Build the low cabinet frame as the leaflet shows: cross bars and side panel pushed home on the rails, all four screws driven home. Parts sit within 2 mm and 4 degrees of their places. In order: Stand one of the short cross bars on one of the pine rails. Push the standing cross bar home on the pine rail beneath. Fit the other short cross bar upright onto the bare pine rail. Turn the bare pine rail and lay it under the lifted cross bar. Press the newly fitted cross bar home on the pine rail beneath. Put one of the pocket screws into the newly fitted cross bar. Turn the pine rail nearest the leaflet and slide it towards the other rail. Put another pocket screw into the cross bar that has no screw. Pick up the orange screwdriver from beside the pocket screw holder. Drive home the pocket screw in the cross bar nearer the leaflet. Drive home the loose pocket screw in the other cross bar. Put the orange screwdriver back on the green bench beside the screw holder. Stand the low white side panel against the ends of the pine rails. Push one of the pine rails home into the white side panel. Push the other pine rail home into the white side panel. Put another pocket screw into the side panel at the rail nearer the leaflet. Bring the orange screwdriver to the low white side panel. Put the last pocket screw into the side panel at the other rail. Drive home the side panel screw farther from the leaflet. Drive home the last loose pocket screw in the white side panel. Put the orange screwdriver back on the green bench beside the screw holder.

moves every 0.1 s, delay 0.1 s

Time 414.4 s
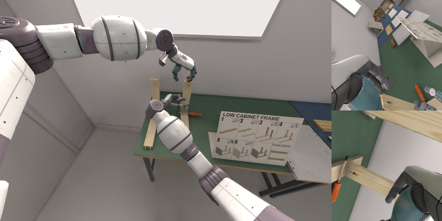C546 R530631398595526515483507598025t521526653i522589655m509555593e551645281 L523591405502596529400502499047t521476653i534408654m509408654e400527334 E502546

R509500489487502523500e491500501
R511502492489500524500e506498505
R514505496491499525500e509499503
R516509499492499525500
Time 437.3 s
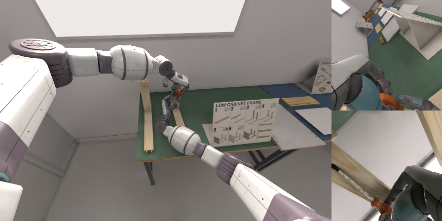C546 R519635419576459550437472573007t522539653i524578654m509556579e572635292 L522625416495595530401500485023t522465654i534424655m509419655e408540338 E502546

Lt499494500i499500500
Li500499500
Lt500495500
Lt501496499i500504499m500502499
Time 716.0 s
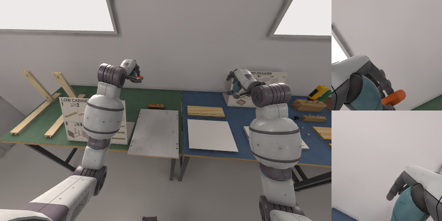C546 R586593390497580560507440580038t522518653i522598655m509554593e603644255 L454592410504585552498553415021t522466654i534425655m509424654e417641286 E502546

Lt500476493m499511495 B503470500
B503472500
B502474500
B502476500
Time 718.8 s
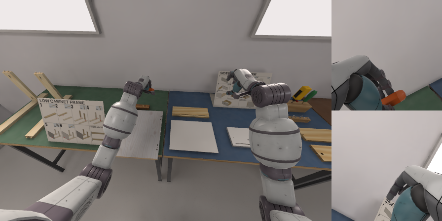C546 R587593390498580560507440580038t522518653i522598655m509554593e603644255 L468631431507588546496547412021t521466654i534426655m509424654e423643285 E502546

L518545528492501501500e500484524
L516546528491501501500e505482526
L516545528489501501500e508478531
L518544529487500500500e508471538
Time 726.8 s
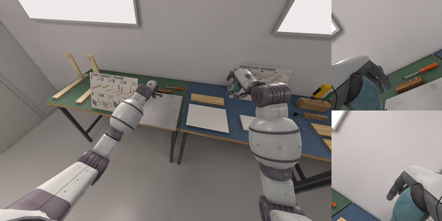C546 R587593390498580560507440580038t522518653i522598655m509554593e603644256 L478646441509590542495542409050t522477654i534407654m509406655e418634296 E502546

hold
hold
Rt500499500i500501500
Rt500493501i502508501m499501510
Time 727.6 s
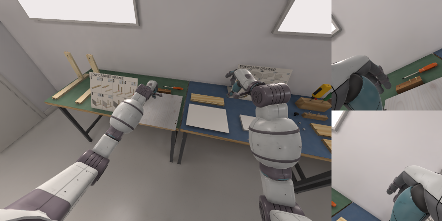C546 R587593390497580560507440580081t521498654i527621656m507577641e603644255 L478646440508591542495542409050t522477654i534407654m509406655e418634295 E502546

Rm502538506
Rm501518500
hold
Rt500506502i500501500m500499500 L500500499
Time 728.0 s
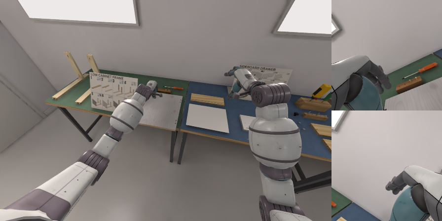C546 R587593390497580560507440580119t521487652i533625655m509628655e603644255 L478646440508590542495542409050t522477654i534407654m509406655e418634296 E502546

Rt500510502i500498500m500493500 L498501491504503500500
Rt500513501i500495499m500489500 L497502479508506500500
Rt500512500i500491499m500488500 L494505464513511499500
Rt500509499i500491499m500489500 L493505453517514498500
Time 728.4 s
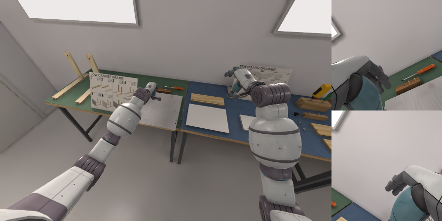C546 R586593390497580560507441580102t522498654i533621655m509621655e603644255 L477646435511587547491548413050t522477654i534407654m509406655e414636291 E502546

Rt500509500i500490500m500489500 L492509445518515497500
Rt500510500i500490500m500489500 L494512442518516496500
Rt500511500i500489500m500489500 L494514442517515494500
Rt500510500i500489500m500490500 L493516442515514492500
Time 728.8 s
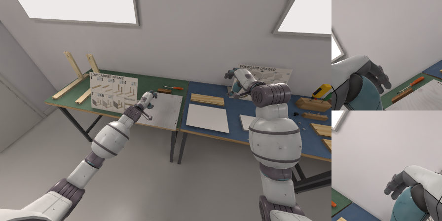C546 R587593390497580560507440580078t521509653i533608654m509607655e603644255 L475649415525573564476568431050t522477654i534407654m509406655e398643269 E502546

Rt500503500i500495500m500495500 L493517442514512490500
Rt500502500i500495500m500496500 L492518443513511488500
Rt500499500i500499500m500499500 L493522444514510486500
Rt500507500i500496500m500496499 L493525448516509484500
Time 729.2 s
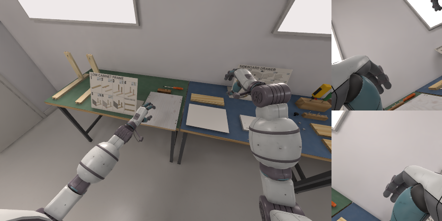C546 R587593390497580560507440580064t522516653i533600654m509599655e603644255 L473655392544555570477583449050t522477654i534407654m509406655e388645244 E502546

Rt500501500i500499500m500499500 L496532455518508484500
Rt500503500i500498500m500498500 L497537464520506486500e530516477
Rt500499500i501500500m500501500 L500543476522504488500
Rm500501500 L503548485522502490500
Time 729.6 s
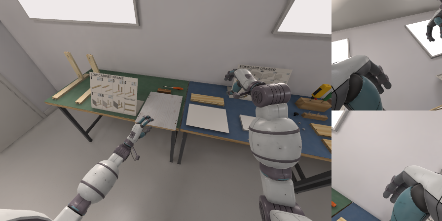C546 R587593390497580560507440580059t522518653i533598655m509597654e603644255 L472666375560526576492596474050t522477654i534407654m509406655e393650229 E502546

Rt500499500 L506546494519501493500
L506538500515501496500
L504522503509501499500
L502510502
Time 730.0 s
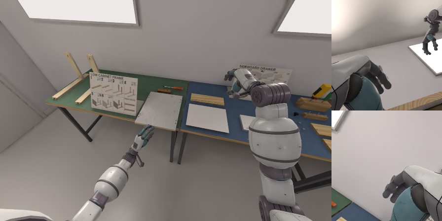C546 R587593390498580560507440580060t522518653i534598655m509598654e603644255 L474681372562501578500600499050t522477654i534407654m509406655e410656236 E502546

L501502500500500500500
hold
hold
L504501509t500497500i500502501m500503500
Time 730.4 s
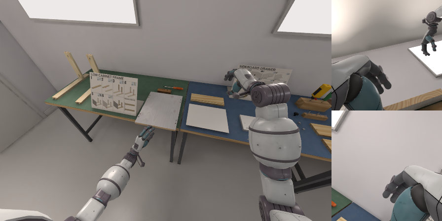C546 R587593390497580560507440580060t522518653i534598655m509598654e603644255 L474682372562500578500600500050t522477654i534407654m509406655e412656239 E502546

L508502517t500495500i500504501m500505500
L509500524i500505500m500505500
L507501525t499499500i499502500m500501500
L505500522t500494499i499504499m500503499
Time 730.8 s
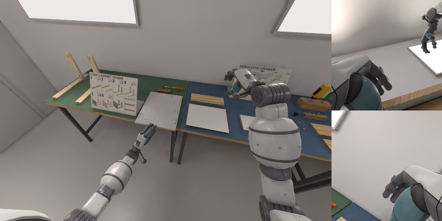C546 R587593390498580560507440580060t522518653i534598655m509598654e603644255 L477682379562499578500600500042t522473654i534411655m509411655e415656245 E502546

L504500517t500499500i500502500m500502500
L502500512t500497500m500502500
L501500508t500493498i500504499m500504499
L501500504t500498500i500501500m500501500
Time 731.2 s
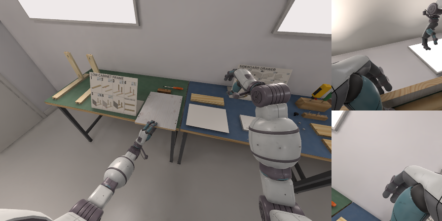C546 R587593390498580560507440580060t522518653i534598655m509598654e603644255 L478682386562500578500600500037t522471653i534413655m509413654e418655252 E502546

Lt500501500
hold
Lt500499500i500502500m500502500
Lt500496500i500505500m500505500
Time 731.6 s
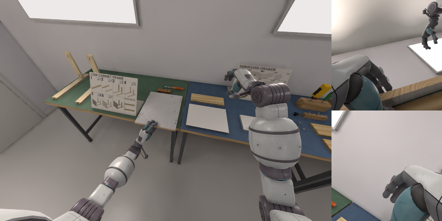C546 R587593390497580560507440580060t522518653i534598655m509598654e603644255 L478682386562500578500600500035t522470653i534414655m509414654e418655253 E502546

hold
Lt500496500i500505500m500504500
Lt500496500i500505500m500505500
Li500505500
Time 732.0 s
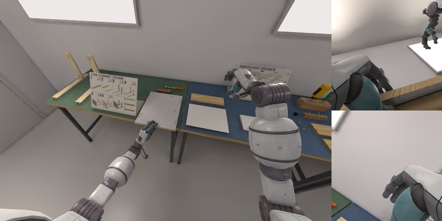C546 R587593390497580560507440580060t522518653i534598655m509598654e603644255 L478682386562500578500600500025t522465653i534420655m509419654e418655253 E502546

Lt500496500i500505500m500504500
Lt499496500i500505500m500505500
Lt499496500i499500500
Lt500496500i500499500m500499500
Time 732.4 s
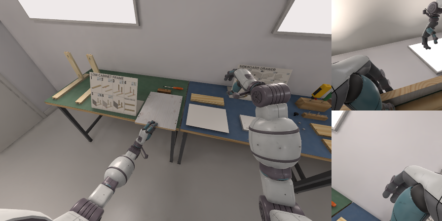C546 R587593390497580560507440580060t522518653i534598655m509598654e603644255 L478682386562500578500600500016t522461653i534424655m509424655e418655253 E502546

Lt500496499i499505499m500503499
Lt502485495i499511497m500509496
Lt503476491i498517495m499515494
Lt503472489i497517494m499515493
Li497517494m499515493
hold
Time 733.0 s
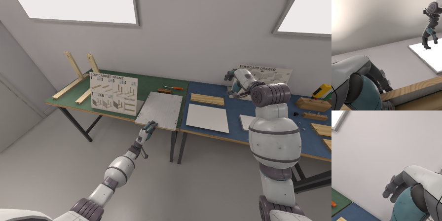C546 R587593390497580560507440580060t522518653i534598655m509598654e603644255 L478682386562500578500600500012t522458653i534426655m509425654e418655253 E502546

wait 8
L500497500499500501500
L500493500498500501500
L500485500496500501500
L500478500495500501500
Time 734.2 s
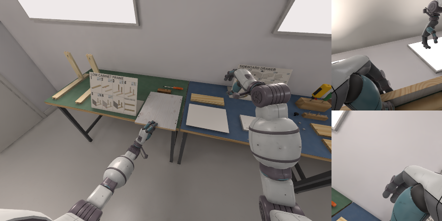C546 R587593390497580560507440580060t522518653i534598655m509598654e603644255 L478681386562502578499600498012t521459653i534427655m510427654e417655252 E502546

L500472501494500502500
L500471500493500502500
L499479500
hold
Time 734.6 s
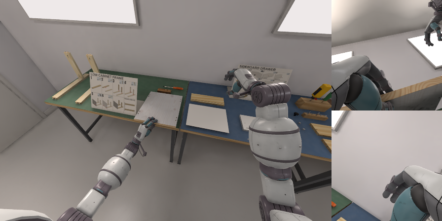C546 R587593390497580560507440580060t522518653i534598655m509598654e603644255 L479671387562511578497599489012t522459653i534427655m510427654e410655245 E502546

hold
hold
hold
hold
R493507498503504501500t500502500i499498500m500498500 L501487500497500500500
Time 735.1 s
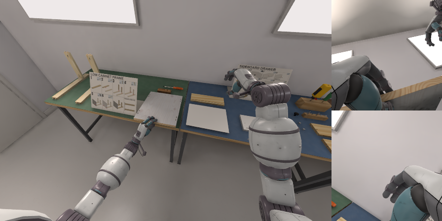C546 R587593390497580560507440580060t522518653i534598655m509598654e603644255 L478670387562511578497599488012t522459653i534427655m510427654e409654244 E502546

R485514496508508502500i499499500m500499500 L501474500493500501500
R473523491513510505500t500507500i499497500m500497500 L500459501489500503500
R467528486517510507500t500501500i501500500m501500500e430535452 L499450501487500503500
R465531482519507511500t500504500i500497500m500497500e445528439 L500443502485500503500t504470489i498514495m498512495
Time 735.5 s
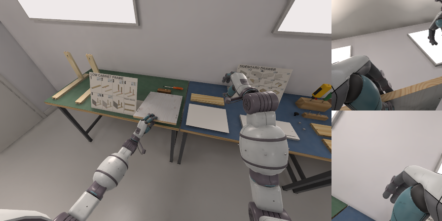C546 R582597389500574567516434573056t522520653i533597655m509597654e590651249 L479663387562519576495598479012t521460653i534428655m510427654e403653241 E502546

R468531480519502514500t500498500i501500500m500499500e466517435 L501443502484500504500
R473528479518496516500e486508438 L502443503484500504500
R475527480517492517500i500501500m500501500e493503445 L502444504484500504500
R478525481514489517500e501500454 L502446505484500504500
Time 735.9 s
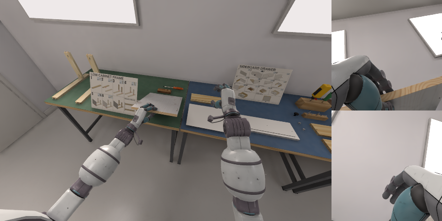C546 R568607383491554583531422554054t522521653i534595655m509595654e574659225 L479642389560539570490591459012t521460653i534427655m508427654e389646242 E502546

R479522483513486517500 L501446507484500504500
R482519485511484517500 L501448507483500504500
R484519487509483518500 L502451508483500504500
R486517489506482518500 L503453508483500504500
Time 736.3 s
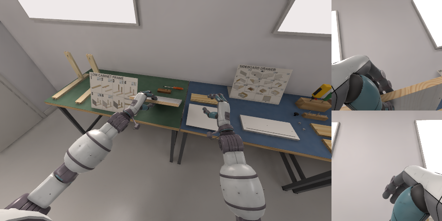C546 R559615376466534588540421546055t521520653i534596655m509596654e577658210 L480622391557557559486578439012t521460653i534428655m508427654e374633256 E502546

R487516491505482518500 L502456508483500504500
R488513493503482517500 L501459509483500504500
R487512494501481517500 L501462509483501504500
R487510495499481517500 L501466510482501504500
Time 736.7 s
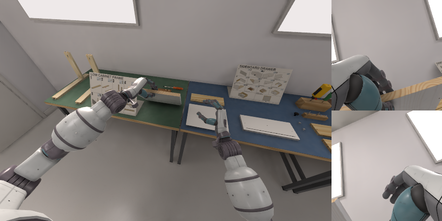C546 R552621372439516578547428552055t521520653i534596655m509596654e593653207 L480606394554572544482560422012t521460653i534428655m508427654e365616275 E502546

R487509497498482518500 L501468511482500504500
R487508498496482518500 L501472511483500504500
R486507499495483517500 L502474511483500504500
R487506499493483517500 L501476511483500505500
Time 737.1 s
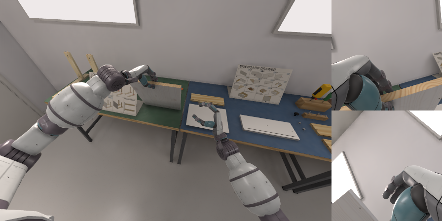C546 R545624369420500560549442565055t522520653i534596655m509596654e611645214 L481595398550583525479539410012t521460653i534428655m508427654e366601291 E502546

R486506499492484517500 L502477511483500504500t505469488i497513495e515470536
R487505500491484517500 L502477511483500504500
R485505500490485517500 L501478507483500504500
R485504500490486517500 L498480491486500503500
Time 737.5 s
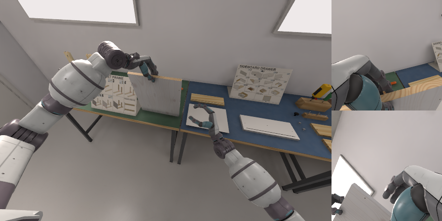C546 R539626368410485541544461581055t521520653i534596655m509596654e622638224 L482588402545589504478515404012t520460653i534428655m508427655e371590305 E502546

R485503499489486516500 L493482473491500503500
R484503498488486516500 L488485458
R485502497488487516500 L486486453
R486503497489490513500 L488490458
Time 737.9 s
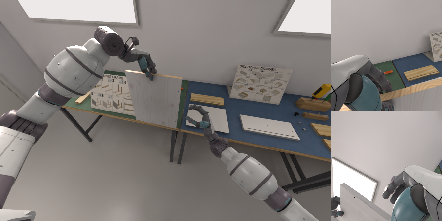C546 R533627368409468527533484593055t521520653i534596655m509596654e627634232 L480582393541591491477501403012t520459653i534427655m508426655e370585307 E502546

R490501499491493510500 L491493468499501500500
R495501500495496505500 L496495482
hold
hold
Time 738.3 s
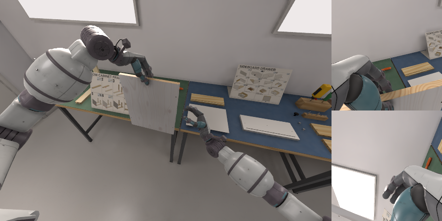C546 R529627368412457521524500597055t521520653i534596655m509596654e628632237 L477580380541591491477500403012t520459653i534427655m508426655e364584301 E502546

R500500499500500500500
hold
Lt506470489m500514493
hold
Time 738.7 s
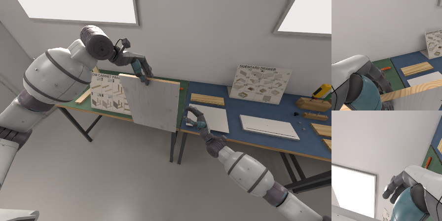C546 R529627367412458521523500597055t521520653i534596655m509596654e628632237 L477580380541591490476500403012t520459653i533427655m508426655e363584301 E502546

R500499498 L499497498
hold
L499496498
L499496499
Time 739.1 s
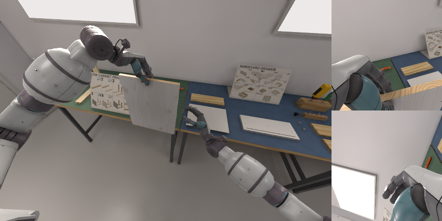C546 R529627367412458521523500597055t521520653i534596655m509596654e628632237 L476580380541591490476500403012t521459653i534427655m509426655e363584301 E502546

hold
hold
R483496493500503499500t500504500i500497500m500497500
R468493488500506497500t500505500i500495500m500495500
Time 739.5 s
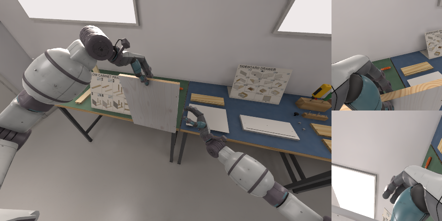C546 R529627367412458521523500597055t521520653i534596655m509596654e628632237 L476580380541591490476500403012t521459653i534427655m509426655e363584300 E502546

R461495492t500505500 Lt507471488m498515492
R468497501t500505500i500495500m500495500
R475499507i500499500m500499500
R482501506t500510498i499495499m500496499
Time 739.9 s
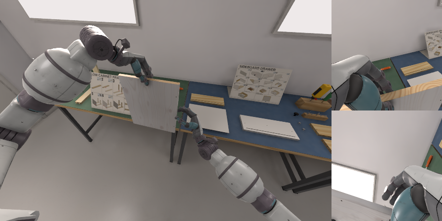C546 R517625366412460526528499596045t522525653i534591655m509591654e617641233 L476580380541591490476500403012t521459653i534427655m508426655e363584301 E502546

R488501504t500501500i500499500m500499500
R491500501t500504499i500497500m500497500
Rt500496501i501501501m500500501
hold
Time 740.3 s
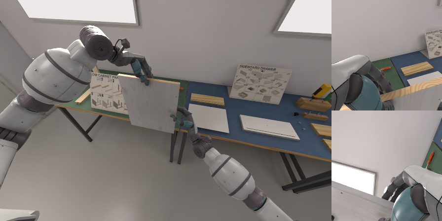C546 R510626367412460526528499596037t522530653i533588654m509588654e611644234 L476580380541591490476500403012t521459653i534427655m508427654e363584300 E502546

R500500500
Rt500503500i500496500m500496500
Rt500506500i500494500m500495500 Li498515494m500513493
Ri500493500m500494500
